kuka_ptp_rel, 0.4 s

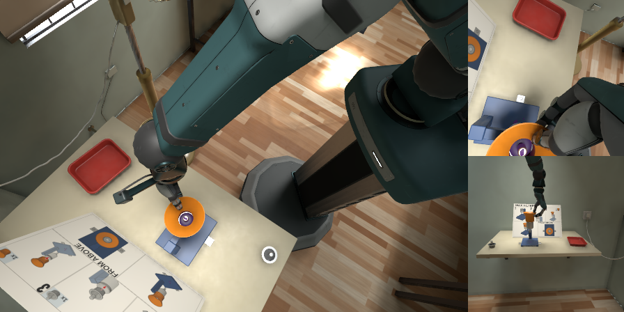R joints -6 46 97 37 80, 575 88 216, -17 58 -80, 22 -77 -60, 0, tips 15 41 124, 21 55 125, 4 55 125. Torso joints 799. Base. Camera 531 220 787, -18 -36 -92, -97 20 11

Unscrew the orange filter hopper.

PTP_REL {A1 -2.75, A2 6.52, A3 -13.67, A4 7.12, A5 -45.61}
GRIP(0.4)
